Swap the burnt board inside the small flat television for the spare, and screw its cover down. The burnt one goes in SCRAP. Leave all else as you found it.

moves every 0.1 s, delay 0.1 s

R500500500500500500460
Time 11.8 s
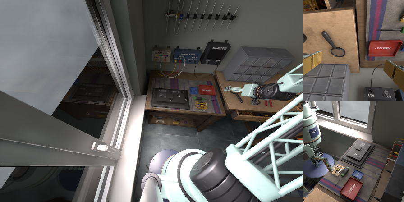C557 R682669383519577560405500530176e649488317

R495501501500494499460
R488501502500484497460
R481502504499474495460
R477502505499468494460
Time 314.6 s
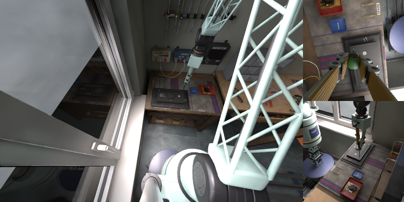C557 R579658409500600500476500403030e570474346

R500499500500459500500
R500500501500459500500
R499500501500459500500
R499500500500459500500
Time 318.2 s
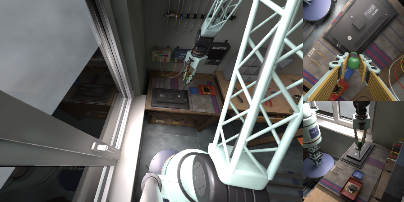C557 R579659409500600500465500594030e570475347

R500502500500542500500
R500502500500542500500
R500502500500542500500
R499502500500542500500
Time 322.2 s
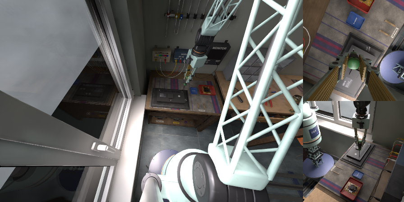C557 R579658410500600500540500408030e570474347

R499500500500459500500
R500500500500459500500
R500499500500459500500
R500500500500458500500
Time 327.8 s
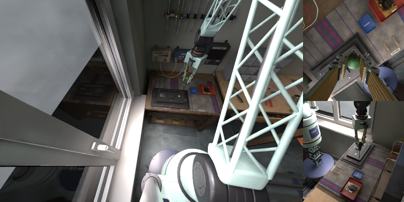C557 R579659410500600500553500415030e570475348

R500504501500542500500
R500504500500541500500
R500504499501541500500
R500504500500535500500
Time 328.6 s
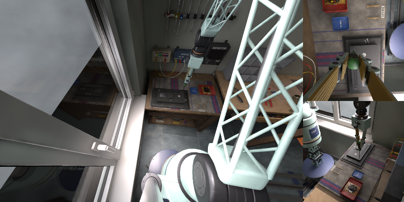C557 R579659410500600500468500405030e570475348

R500504500500516500500
R500504500500516500500
R500504499500516500500
R500500500500499500500
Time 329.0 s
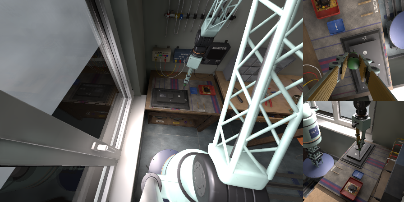C557 R579659410500600500449500414030e570475348

hold
hold
R500500501500500500500
hold
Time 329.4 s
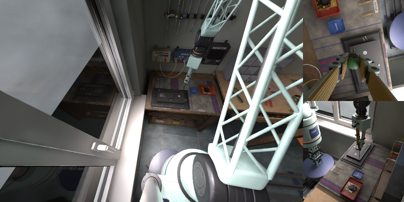C557 R579659410500600500455500411030e570475348

R500500500
R500499500
R500497500500501500500
R500497500500500500500
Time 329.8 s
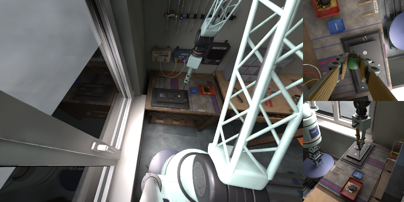C557 R579659410500600500454500411030e570475347

R500497500500498500500
R500498500
R500498500500500500500
R500499500500501500500
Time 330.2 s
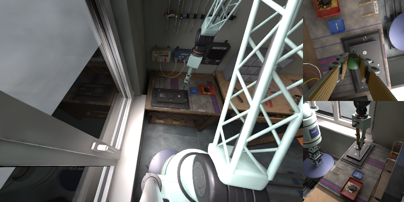C557 R579658410500600500456500410030e570474347

R500499500
hold
hold
R500496500500491500500
R499492501500481500500
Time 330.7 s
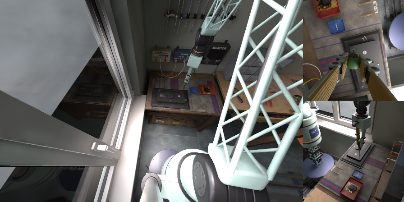C557 R579658409500600500456500410030e570474346

R498490501500471500500
R497492501500464500500
R496493500500461500500
R495493500500461500500
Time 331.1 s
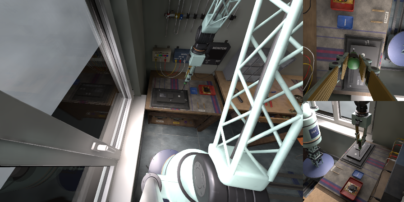C557 R578654410500600500501500400030e569472344

R493493500500460500500
R490494501499460500500
R487496501499460500500
R485498502500460500500
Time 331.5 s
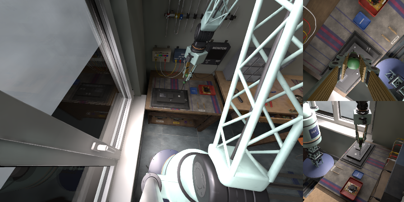C557 R575651410500600500558499418030e566470343

R482499501500460501500
R479499501500460501500
R477500501500460501500
R476500501500460500500
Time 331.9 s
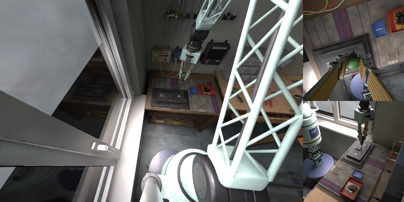C557 R567651411500600500594500465030e561470343

R475499501500460500500
R473499501500460501500
R472500501500460501500
R471500502500460501500
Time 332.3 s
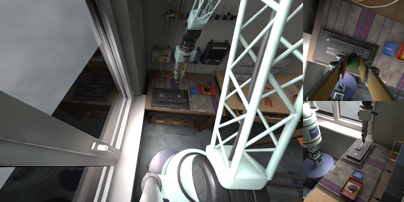C557 R555651411501600500597499525030e554470343

R470500502500460501500
R471500501500460501500
R472500501500460501500
R473500501500460501500
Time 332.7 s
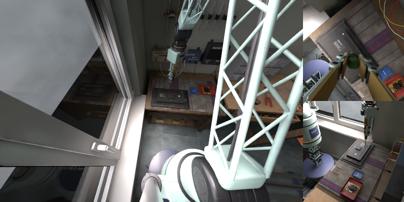C557 R543651412501600500565499576030e546470343

R475499501500460501500
R477500501500460501500
R478500501500460501500
R479500501500460501500
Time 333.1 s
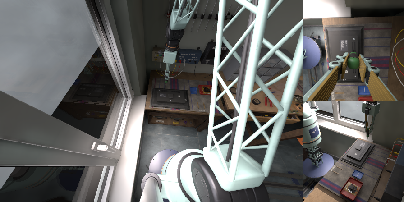C557 R532651412501600500511500599030e540471343

R482500501500460501500
R485501501500460501500
R488503501500460501500
R491503500500460501500
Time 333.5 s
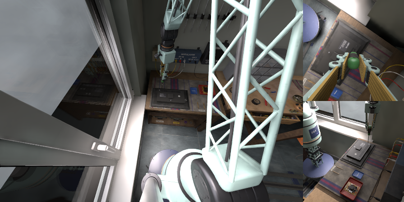C557 R525651412500600500452500588030e536472344

R494504500501460501500
R496505500501460501500
R497505500500461500500
R498505500500463500500
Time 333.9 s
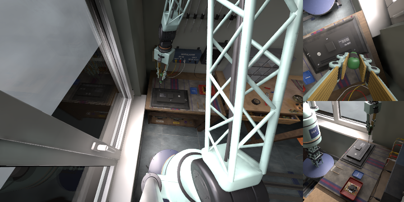C557 R522653412499600500411499546030e535473345

R498504500500471500500
R499502500500480500500
R499501500500490500500
R500500500500497500500
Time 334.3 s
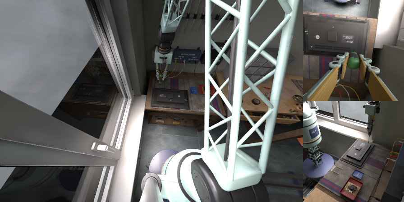C557 R522655412500600500400500508030e535474346

hold
hold
R501503504500499500500
R501506507
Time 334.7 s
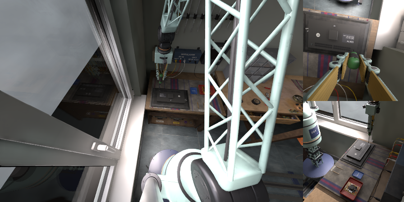C557 R522655413500600500400500507030e535474346

R501507506
R500506502501501500500
R500506500501503500500
R500506499501508500500
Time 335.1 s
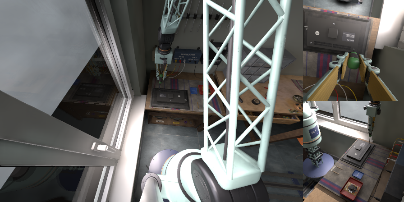C557 R522658415499600500400499508030e535476348

R500504500500521500500
R500504500500534500500
R499504500500540500500
R499504500500542500500
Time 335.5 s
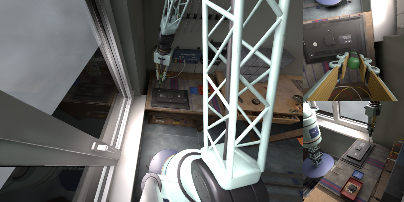C557 R522658415500600500413500550030e534477349

R500504499500542500500
R500504500500542501500
R500504500500541500500
R499504500500542500500
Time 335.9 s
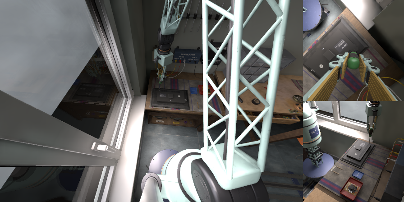C557 R522658415500600500458500591030e534477349

R499504500500542500500
R500504499501541500500
R500504500500541500500
R500504501500542500500
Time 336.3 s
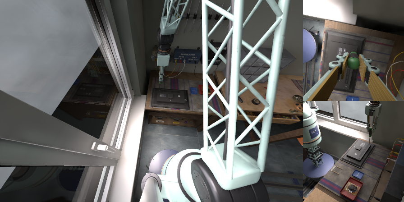C557 R522658415500600500518500598030e534477349

R500504500500542500500
R500504499501542500500
R500504500501541500500
R500504501500541500500
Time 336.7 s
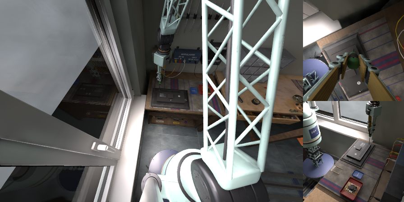C557 R522658415500600500572500569030e534477349

R500504501500542500500
R500504500500542500500
R500504500501542500500
R500504500500542500500
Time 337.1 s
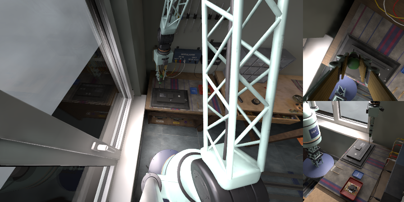C557 R522658415500600500599500515030e534477349

R500504500500542500500
R500504500500542500500
R500504500500541500500
R500504500500541500500
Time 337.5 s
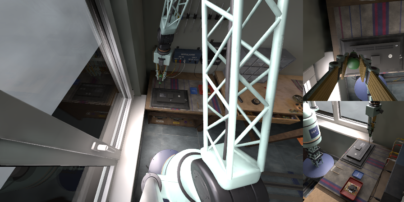C557 R522658415500600500589500455030e534477349

R500504500500542500500
R500504500500542500500
R500504500500542500500
R500504500500542500500
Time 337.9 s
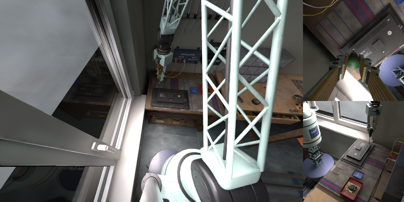C557 R522658415500600499553499415030e534477349

R500504499501541500500
R500504499501541501500
R500504500500542501500
R500504500500533500500
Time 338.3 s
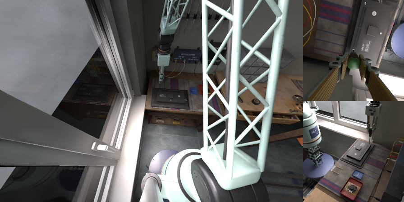C557 R522658415500600500486500401030e534477349

R500504500500516500500
hold
hold
hold
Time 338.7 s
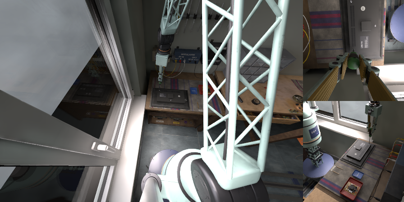C557 R522658415500600499473499404030e535477349

R500500500
R500496500500498500500
R500495500500483500500
R500497500500467500500
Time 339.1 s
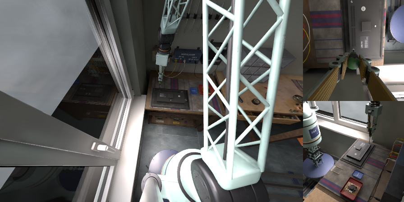C557 R522657415500600500483500401030e535476348

R499499500500460500500
R499500500500459500500
R500499500500459500500
R500500500500459500500
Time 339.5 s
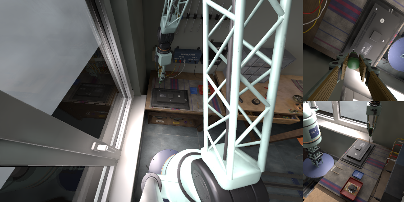C557 R522657415500600500543500410030e535476348

R500500500500459500500
R500500500500458500500
R500500500500459500500
R499500500500459500500
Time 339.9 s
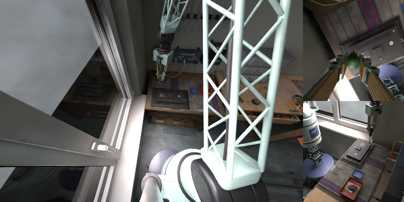C557 R522657415500600500587500451030e534476348

R499500500500459500500
R500500499500459500500
R500500499500458500500
R500499500500459500500
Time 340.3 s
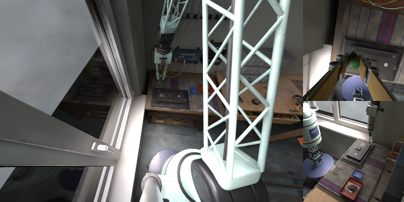C557 R522657415500600500599500512030e534476348

R500499500500459500500
R500500500500458500500
R500500500500459500500
R500500500500458500500
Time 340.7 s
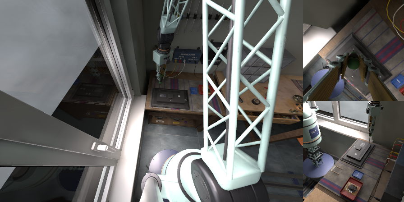C557 R522657415500600500574500567030e534476348

R500500499500458500500
R500500499500459500500
R500500500500459500500
R501499500500459500500
